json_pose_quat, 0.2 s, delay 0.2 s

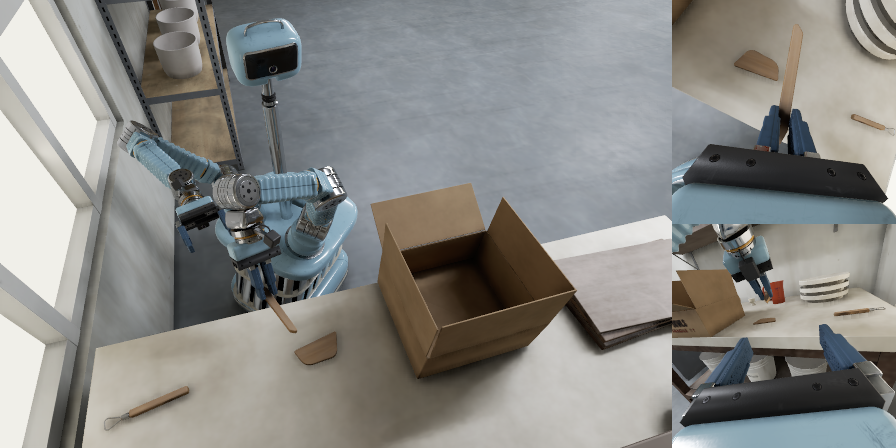R 428 135 94, 47 88 0, 88 -47 1, 94. L 497 370 134, 35 45 -82, 89 -44 14, 17. Camera 785 712 860, -56 -32 -77, -50 87 0
{"right": {"position": [0.428, 0.135, 0.094], "rotation": [0.361, -0.606, -0.367, -0.606], "gripper": 0.094}, "left": {"position": [0.497, 0.370, 0.134], "rotation": [0.097, -0.800, -0.519, -0.285], "gripper": 0.017}}

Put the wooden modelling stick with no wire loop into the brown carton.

{"left": {"position": [0.439, 0.418, 0.198], "rotation": [0.092, -0.675, -0.649, -0.340], "gripper": 0.012}}
